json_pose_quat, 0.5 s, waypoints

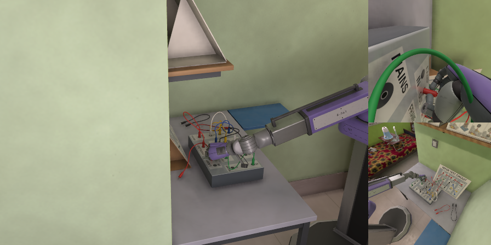R 626 -424 880, -27 -75 -61, 94 -34 0, 0, tips 17 36 104, 19 60 103, 7 33 78, -8 29 71, -17 31 62. Base. Camera 1702 817 1928, -53 -71 -47, -80 60 0
{"arm": {"position": [0.626, -0.424, 0.880], "rotation": [0.254, 0.734, 0.514, -0.364], "gripper": 0.000, "thumb": [0.017, 0.036, 0.104], "index": [0.019, 0.060, 0.103], "middle": [0.007, 0.033, 0.078], "ring": [-0.008, 0.029, 0.071], "little": [-0.017, 0.031, 0.062]}, "base": [0.000, 0.000, 0.000]}

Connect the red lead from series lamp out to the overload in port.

{"arm": {"position": [0.641, -0.385, 0.920], "rotation": [0.254, 0.735, 0.514, -0.362], "gripper": 0.010, "thumb": [0.018, 0.028, 0.104], "index": [0.018, 0.068, 0.105], "middle": [0.006, 0.036, 0.086], "ring": [-0.009, 0.032, 0.079], "little": [-0.017, 0.033, 0.070]}}
